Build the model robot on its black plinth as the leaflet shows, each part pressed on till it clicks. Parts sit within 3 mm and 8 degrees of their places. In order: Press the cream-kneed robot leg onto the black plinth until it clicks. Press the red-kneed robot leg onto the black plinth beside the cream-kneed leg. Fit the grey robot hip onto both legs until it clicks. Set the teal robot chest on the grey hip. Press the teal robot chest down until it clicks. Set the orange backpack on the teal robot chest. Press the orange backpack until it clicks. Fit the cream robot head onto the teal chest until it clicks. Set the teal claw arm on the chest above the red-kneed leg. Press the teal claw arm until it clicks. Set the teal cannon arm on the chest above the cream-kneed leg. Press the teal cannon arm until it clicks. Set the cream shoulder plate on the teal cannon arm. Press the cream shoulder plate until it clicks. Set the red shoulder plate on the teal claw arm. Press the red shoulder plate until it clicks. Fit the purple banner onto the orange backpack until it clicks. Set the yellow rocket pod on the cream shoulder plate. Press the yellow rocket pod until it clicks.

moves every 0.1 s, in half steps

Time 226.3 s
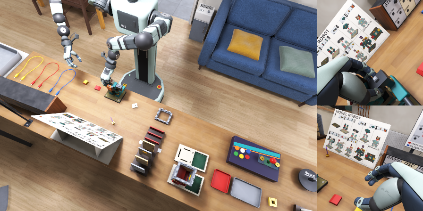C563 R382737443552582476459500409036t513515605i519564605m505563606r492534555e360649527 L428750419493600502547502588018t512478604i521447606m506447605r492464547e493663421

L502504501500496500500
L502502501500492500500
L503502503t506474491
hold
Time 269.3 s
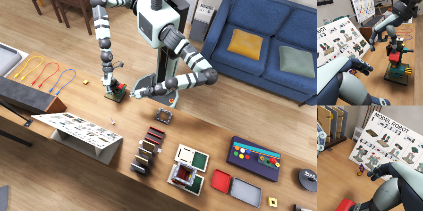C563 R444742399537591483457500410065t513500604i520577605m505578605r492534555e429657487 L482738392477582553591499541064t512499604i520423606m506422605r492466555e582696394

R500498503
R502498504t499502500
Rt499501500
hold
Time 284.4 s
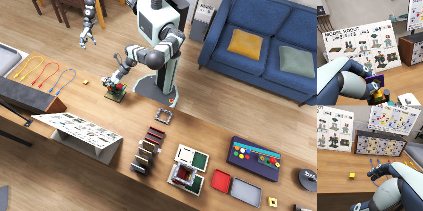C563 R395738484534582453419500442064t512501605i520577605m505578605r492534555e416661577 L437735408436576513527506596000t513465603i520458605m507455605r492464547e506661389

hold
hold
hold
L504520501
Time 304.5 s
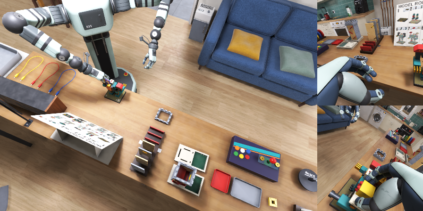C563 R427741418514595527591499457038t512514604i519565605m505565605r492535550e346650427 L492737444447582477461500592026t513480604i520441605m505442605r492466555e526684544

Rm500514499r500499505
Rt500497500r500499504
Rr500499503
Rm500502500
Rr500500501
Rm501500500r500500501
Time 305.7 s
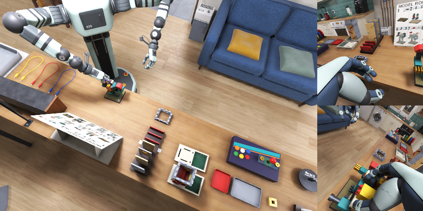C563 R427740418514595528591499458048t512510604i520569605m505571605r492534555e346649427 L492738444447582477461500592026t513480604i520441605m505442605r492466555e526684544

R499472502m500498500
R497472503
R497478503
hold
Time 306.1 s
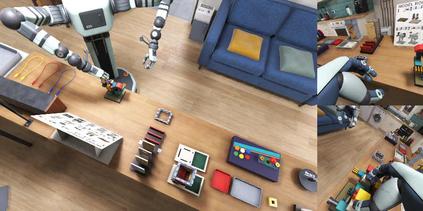C563 R427735418514595528591499458047t512510604i520569605m505569605r492534555e344646430 L492737444447582477461500592026t513480604i520441605m505442605r492466555e526684544

hold
R497500500
hold
R499498502499500502500t500498500i500502500m500502500
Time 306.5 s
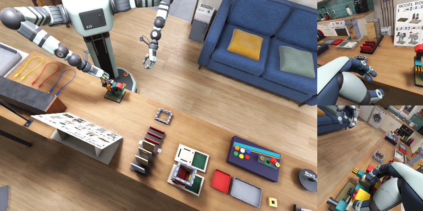C563 R427735418514595528591500458047t512509604i520569605m505569605r492534555e344646430 L492738444447582477461500592026t513480604i520441605m505442605r492466555e526684544

R504498501495496503500t500494500i500506500m500506500
R514498499490490505500t500492500i500508500m500508500
R523498498485486505500
R528500498482482506500
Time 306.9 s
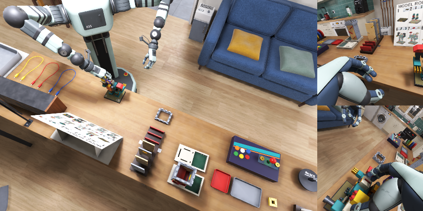C563 R430735417508598520593500464062t512502604i520577605m505577605r492534555e349644430 L492737444447582477461500592026t513480604i520441605m505442605r492466555e526684544

R534500498481480507500
R532502496481480507500m500501500
R522504496485486505500
R511502499489492504500
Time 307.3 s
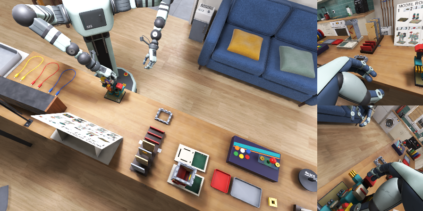C563 R437736416502600509597501476064t512501604i520577605m505578605r492534555e358643431 L493738444447582477461500592026t513480604i520441605m505442605r492466555e526684544

R502500501494496500500
hold
hold
hold
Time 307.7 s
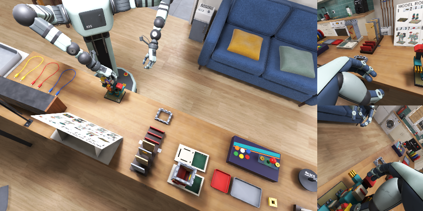C563 R437736416502600507597500477064t512501604i520577605m505578605r492534555e360642432 L492737444447582477461500592026t513480604i520441605m505442605r492466555e526684544

hold
R495500496
R491500492
R491502495
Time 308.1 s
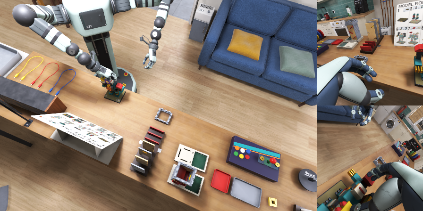C563 R436736415501600507597500477064t512501604i520577605m505578605r492534555e359643431 L493738444447582477461500592026t513480604i520441605m505442605r492466555e526684544

R496506499
R497508500
R497508500
R499508502
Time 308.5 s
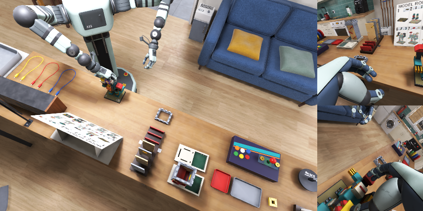C563 R436737414502600507597500477065t512500604i520577605m505578605r492534555e359643431 L492737444447582477461500592026t513480604i520441605m505442605r492466555e526684544

R496512502
R497498500
R494498500t501502501
hold
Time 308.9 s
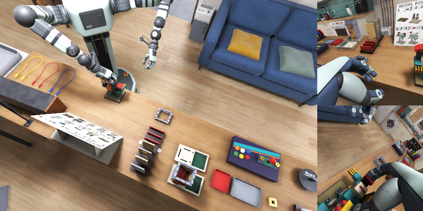C563 R436737414501600507597501477064t512501604i520577605m505578605r492534555e360643431 L492738444447582477461500592026t513480604i520441605m505442605r492466555e526684544

hold
hold
hold
R497504503498500499500
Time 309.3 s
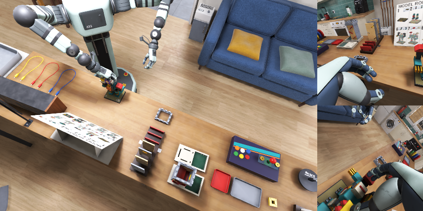C563 R436737414501600507597500477064t512501605i520577605m505578605r492534555e360643431 L492738444447582477461500592026t513480604i520441605m505442605r492466555e526684544

R497508503
R496512502
R496514502t501500500
R496518502
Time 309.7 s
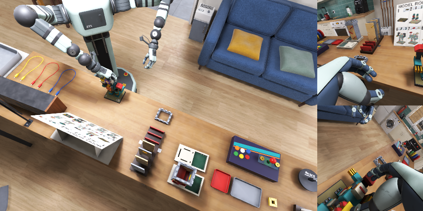C563 R437737414501600506597500477066t511499604i520577605m505578605r492534555e360643431 L492737444447582477461500592026t513480604i520441605m505442605r492466555e526684544

R494520500t502502500
R492524501
R492526501t503504500
R493528502t503505500
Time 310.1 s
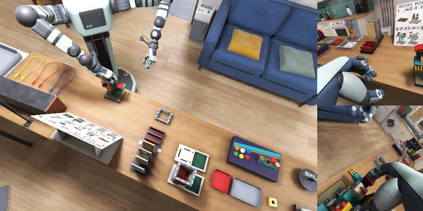C563 R437738414500600506597501477067t512498604i520577605m505578605r492534555e361644431 L492737444447582477461500592026t513480604i520441605m505442605r492466555e526684544

R492530503t503506501
R490530502
Rt503507501
hold
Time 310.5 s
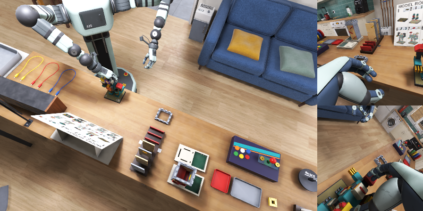C563 R437738414499600506597502477068t512498604i520577605m505578605r492534555e362644431 L492737444447582477461500592026t513480604i520441605m505442605r492466555e526684544

R490530502t503509501
R490528502
R490514502t503510501
R489498504t503510501
R492486503t503509501
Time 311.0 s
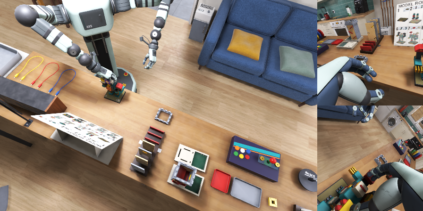C563 R436737414499600507597502477061t514504605i520577605m505578605r492534555e361643431 L492738443447582477461500592026t513480604i520441605m505442605r492466555e526684544

R495478503
Rt499498500
R496492505t498494500
hold
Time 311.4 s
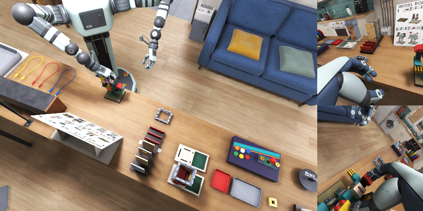C563 R436735415502600506597500477062t514503605i520577605m505578605r492534555e359642432 L492737444447582477461500592026t513480604i520441605m505442605r492466555e526684544

hold
R498500499
hold
R496488505
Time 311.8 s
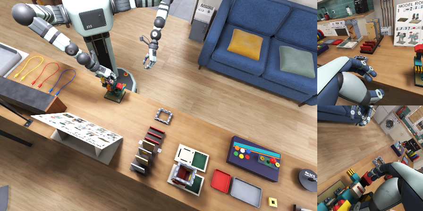C563 R436735414502600507597500477063t513502605i520577605m505578605r492534555e359642432 L492738444447582477461500592026t513480604i520441605m505442605r492466555e526684544

R493468508
R480450517
R460438534
R445434548
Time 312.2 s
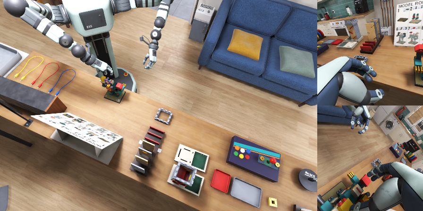C563 R430723420502600506597500477064t513502605i520577605m505578605r492534555e352636438 L493738444447582477461500592026t513480604i520441605m505442605r492466555e526684544

R441434552
R441438552
R443438551e423480555
R449444546e424498542
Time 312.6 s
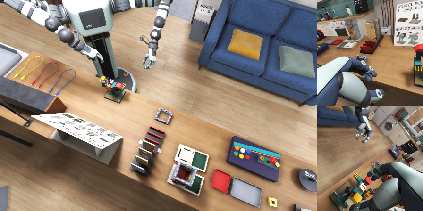C563 R418710431502600506597499477064t513502605i520577605m505578605r492534555e335629450 L492737444447582477461500592026t513480604i520441605m505442605r492466555e526684544

R460456537e437512524
R475474523e460514510
R489488509e485506503
Re498502499
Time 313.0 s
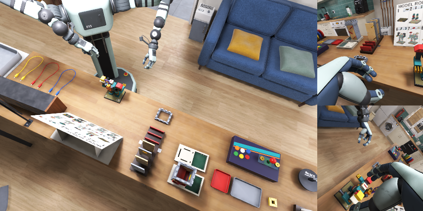C563 R414705435502600507597499477064t513502605i520577605m505578605r492534555e325631454 L492737444447582477461500592026t513480604i520441605m505442605r492466555e526684544

hold
hold
R496500502499500502500
R496500502
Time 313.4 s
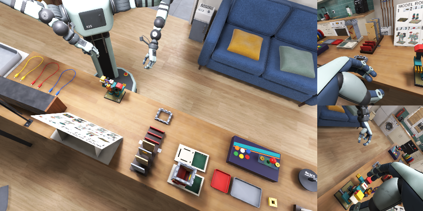C563 R414705435501600506597500477064t513502605i520577605m505578605r492534555e325630454 L492737444447582477461500592026t513480604i520441605m505442605r492466555e526684544

hold
hold
hold
hold
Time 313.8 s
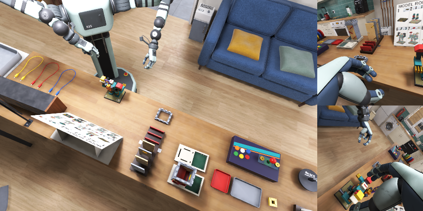C563 R414705435501600506597500477064t513502605i520577605m505578605r492534555e326630454 L492737444447582477461500592026t513480604i520441605m505442605r492466555e526684544

hold
hold
hold
hold
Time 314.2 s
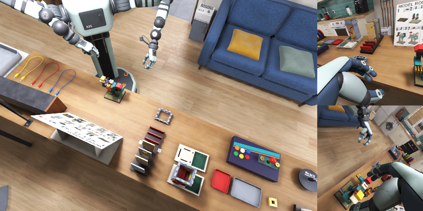C563 R414705435501600506597500477064t513502605i520577605m505578605r492534555e326630454 L492737444447582477461500592026t513480604i520441605m505442605r492466555e526684544

done
